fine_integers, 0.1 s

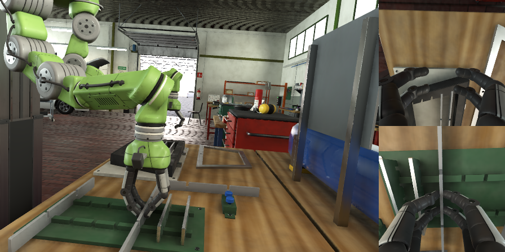R 517 -436 37, 0 0 -100, -100 0 0, 0, tips 18 -9 146, 18 8 147, -18 8 146, -18 -9 146. L 451 383 101, 0 1 -100, 100 0 0, 46, tips 18 31 131, 18 -31 131, -18 -31 131, -18 31 131. Base. Camera 633 -995 288, -6 99 -12, 99 7 8
51694,-43625,3662,-22233,22159,25,48,1842,-877,14641,1842,771,14671,-1842,768,14604,-1842,-899,14599,45076,38291,10115,-22163,-22208,-55,4586,1842,3105,13081,1842,-3081,13083,-1842,-3081,13083,-1842,3082,13082,0,0,0

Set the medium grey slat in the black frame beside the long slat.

51666,-43627,4874,-22227,22157,20,0,1842,546,13952,1842,-1375,13593,-1842,-1058,13671,-1842,1033,13645,45044,38302,10124,-22165,-22212,-54,4551,1842,3115,13093,1842,-3058,13093,-1842,-3058,13093,-1842,3059,13093,15,7,1
